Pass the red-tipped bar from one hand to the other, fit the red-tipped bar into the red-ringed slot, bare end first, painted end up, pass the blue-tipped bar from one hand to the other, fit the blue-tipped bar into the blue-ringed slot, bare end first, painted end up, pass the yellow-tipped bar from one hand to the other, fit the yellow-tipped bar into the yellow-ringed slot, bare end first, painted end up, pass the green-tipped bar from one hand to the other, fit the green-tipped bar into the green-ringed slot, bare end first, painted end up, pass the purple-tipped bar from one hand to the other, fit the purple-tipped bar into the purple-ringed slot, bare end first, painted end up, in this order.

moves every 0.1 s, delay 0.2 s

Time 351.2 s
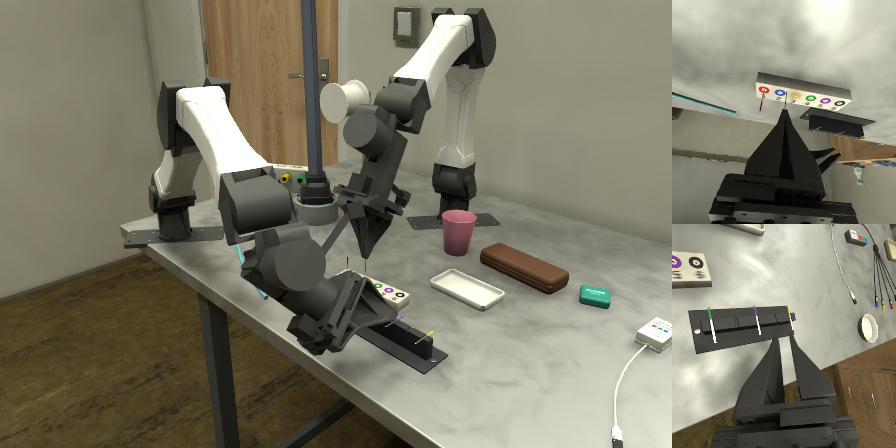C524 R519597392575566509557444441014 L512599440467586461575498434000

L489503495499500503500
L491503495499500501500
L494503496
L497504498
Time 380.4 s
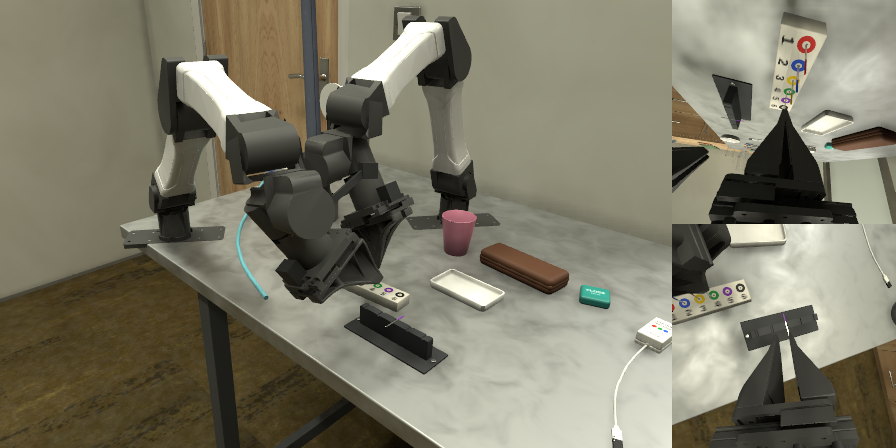C524 R514588402557581516562470428014 L518600432538587469566498575000

L501505499
hold
hold
L502503501502501499500
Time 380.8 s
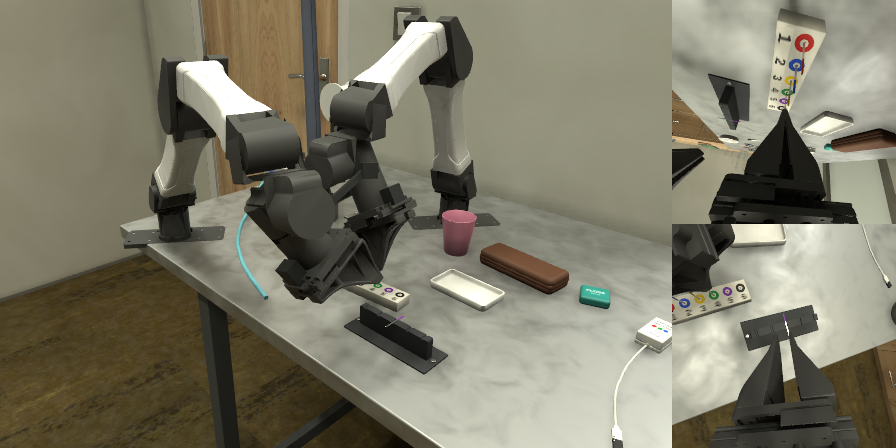C524 R514589402557581516562470428014 L519601432537587468566499575000

L503503502503501498500
L504503503
L505502503
L505502504
L505502504502501498500
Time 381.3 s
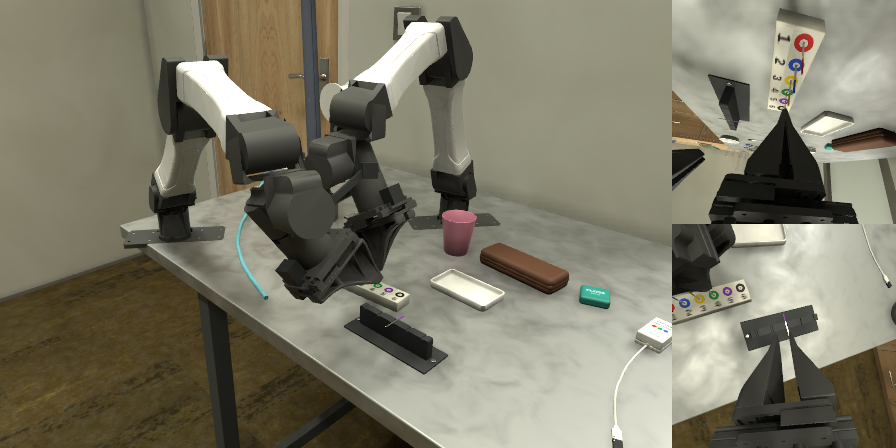C524 R514589402557581516562470428014 L519601432538587469567498575000

hold
hold
hold
L501503501500499500500
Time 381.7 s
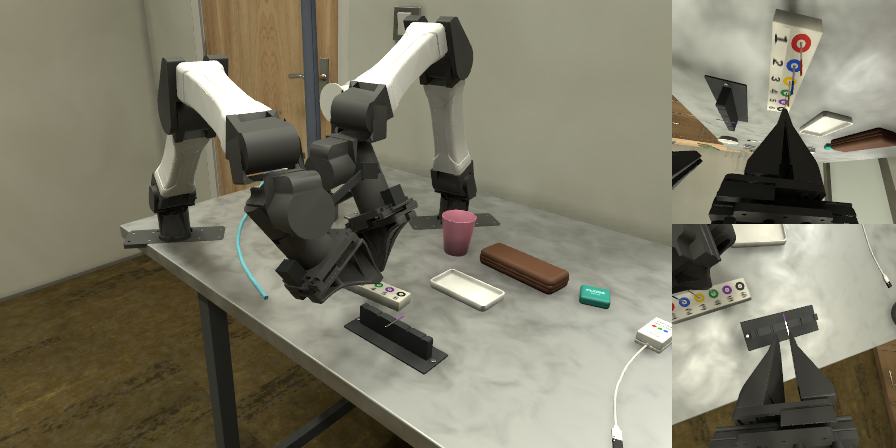C524 R514589402557581516562470428014 L519601433538587469567497574000

L500505501499497501500
L500507500
L500507500
hold
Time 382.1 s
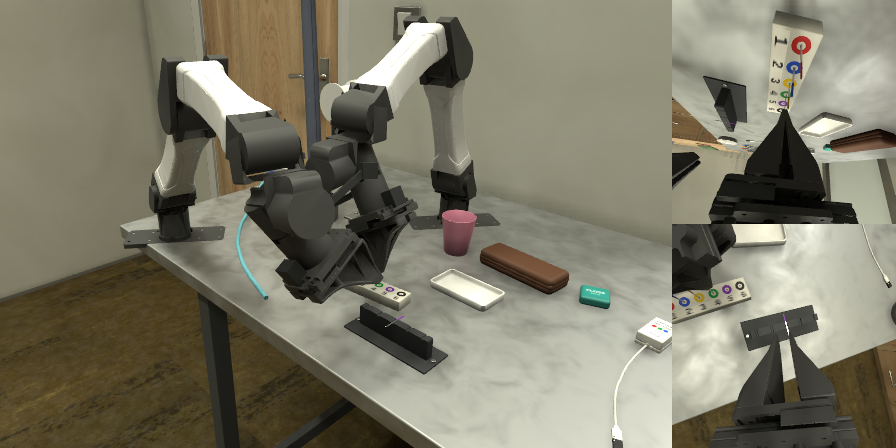C524 R514589402557581516562470428014 L519603433538587469565498576000

hold
L500500500500500500500
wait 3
L500501500500500500514
hold
hold
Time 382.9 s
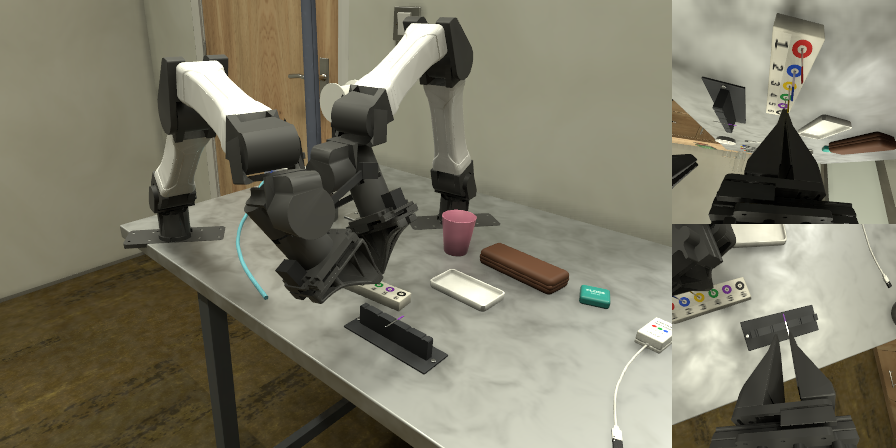C524 R514589402557581516562470428014 L519603433538587469565498576004

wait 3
R501508498498499503500 L500497500
R502516496495498505500 L500493500
R502523492493497508500 L500488501
R503525489491497509500 L500484503
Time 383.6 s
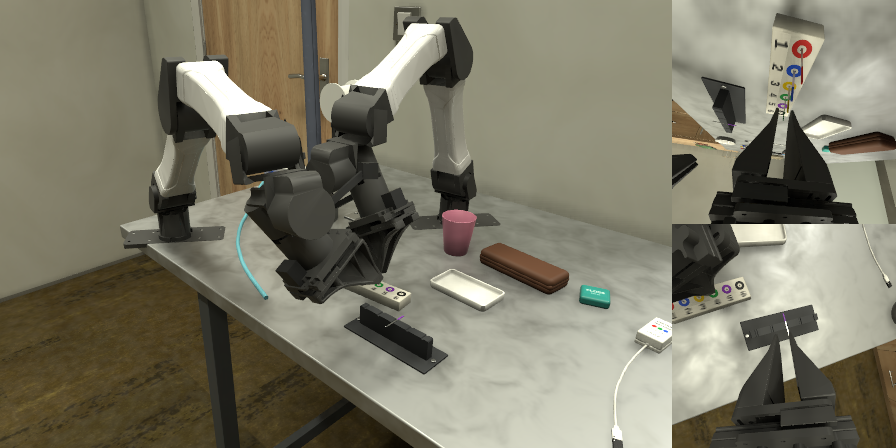C524 R514590401556582515563470429014 L519602433538587469565498576014

R502522490492497508500 L503480508
R501517492494498506500 L506479513
L507482515
R500504497 L506487513
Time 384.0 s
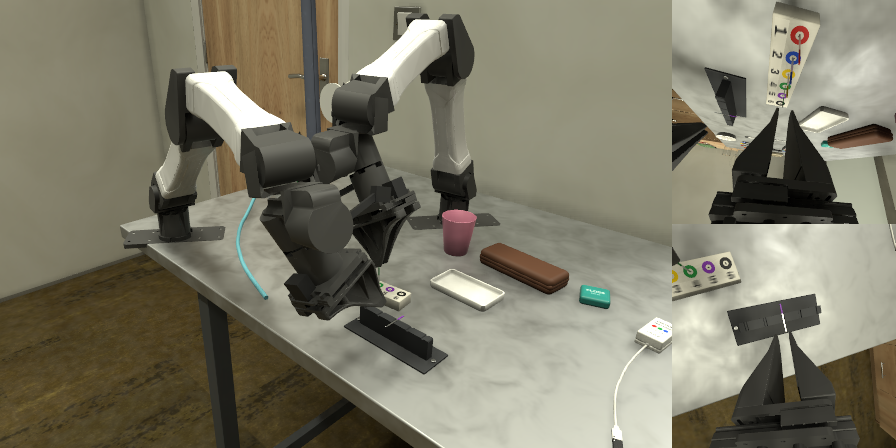C524 R515598398547588509569470434014 L520597435538587469566498575014

L504493509
hold
hold
R500501499
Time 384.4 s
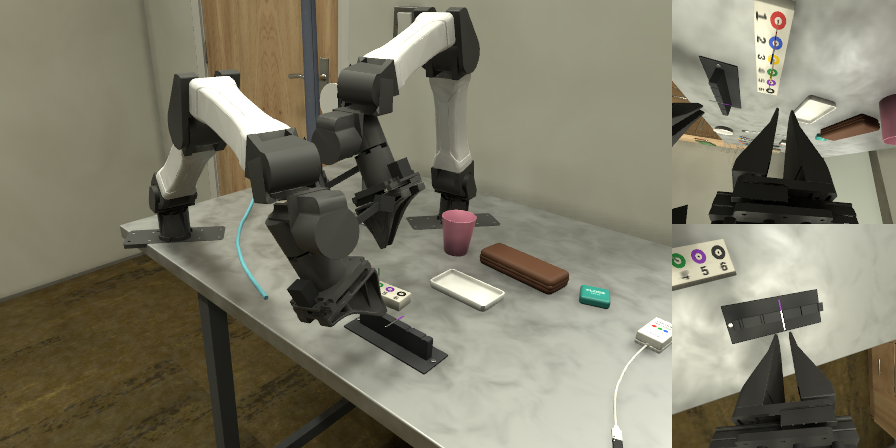C524 R515599398545589507569470435014 L522592439538587469566498575014

R500502499
R502507499
R505513499
R507518499499500501500
R507518499
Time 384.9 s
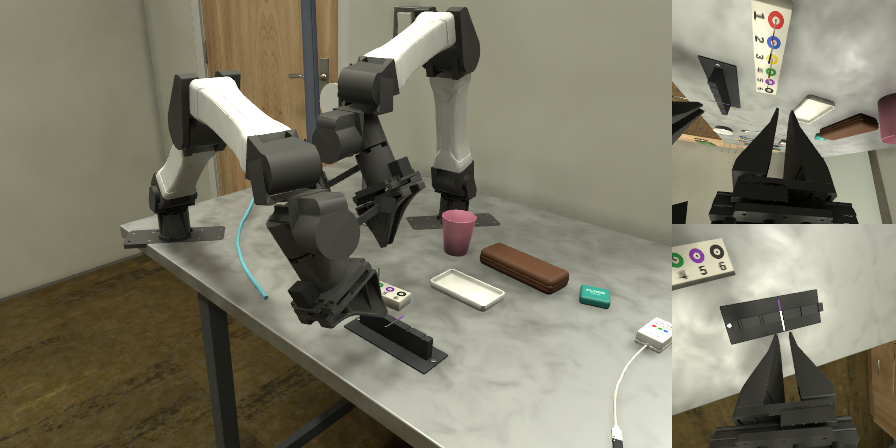C524 R516601397545589507570470435014 L522592439538587469566498575014

R506514499
R504509500
R502506500
R501504499
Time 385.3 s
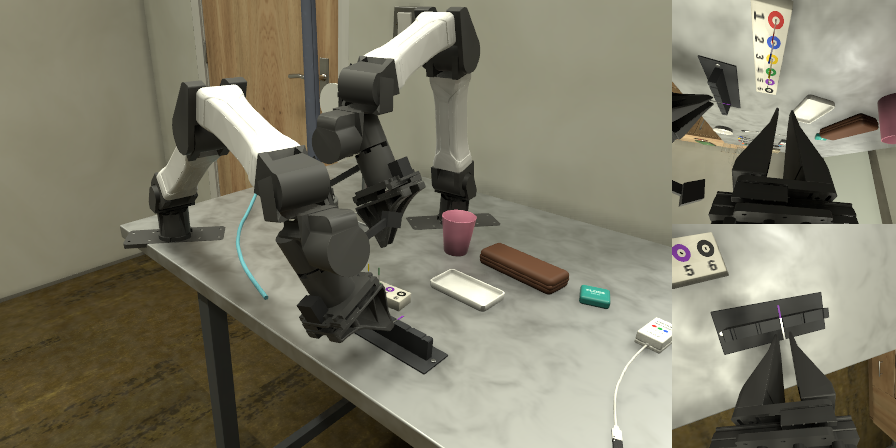C524 R518606398545589507570470435014 L522592439538587469566498575014

hold
hold
R500501499499501500486
hold
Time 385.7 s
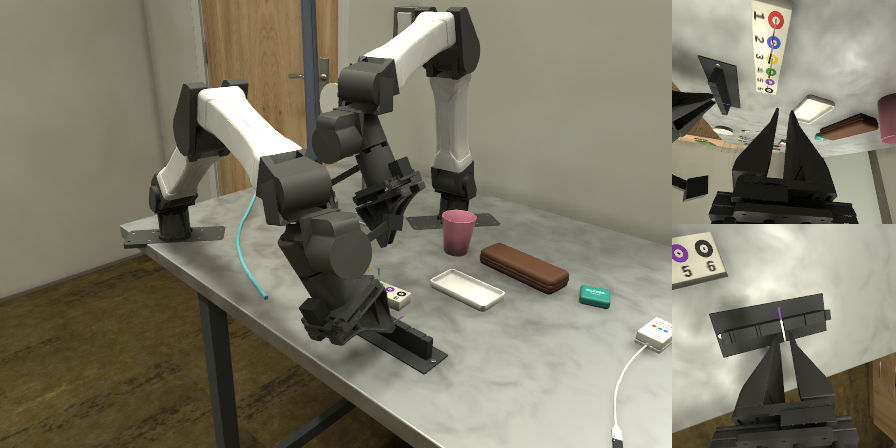C524 R518606398545589507570470435014 L522592439538587469566498575014

hold
R499501501501500501500
hold
hold
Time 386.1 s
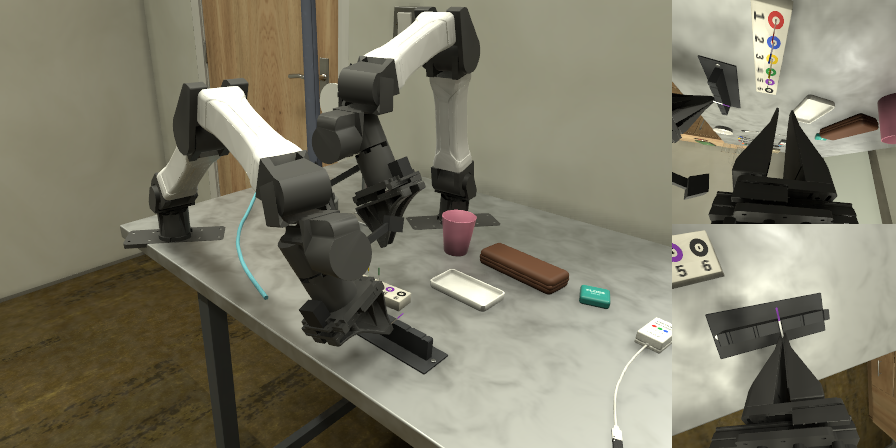C524 R519607397546589506569469435001 L522592439538587469566498575014

R499501501
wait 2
R499497500 L500498497500500504508
R499493500501500500500 L499498494499502508500
R500487500501501498500 L497496489498505513500
R502482501502502496500 L497494486497506516500
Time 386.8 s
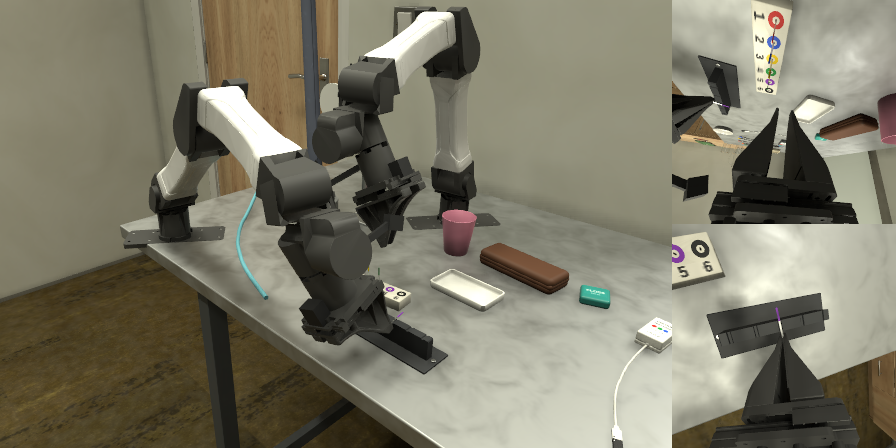C524 R518605397545589506569469435001 L522592438536588469566500576022

R504479504505503493500 L497490483495508517500
R506480507508504490500 L498488482493510517500
R508480509510504487500 L500485481491511516500
R508478511512504485500 L502482482489512515500
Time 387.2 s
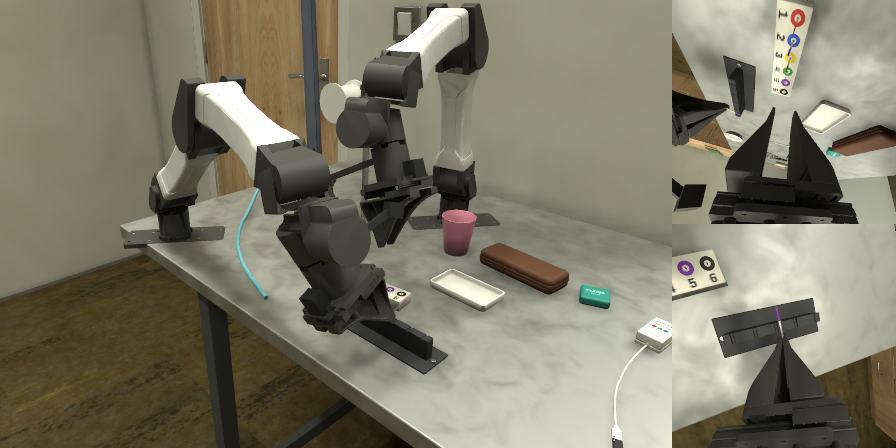C524 R519601397549587508566468433001 L521590434518591464569515571022

R506477512513504484500 L503479482487512513500
R504478514514504485500 L504478483486512512500
R502477515514503485500 L505477484485512510500
R500477515514503485500 L506476486484512508500
